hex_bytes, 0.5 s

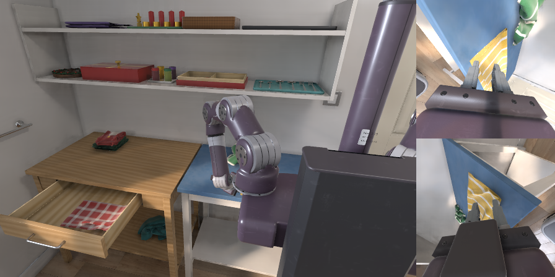R 698 674 832, -10 61 79, 21 79 -58, 31. L 165 680 915, 46 62 64, 43 -78 45, 31. Base. Camera 1537, 0 42 91, 100 -1 0

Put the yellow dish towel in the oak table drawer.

77F72E7775F291C5209F98269537DCA1D8E8A2FA00800800800
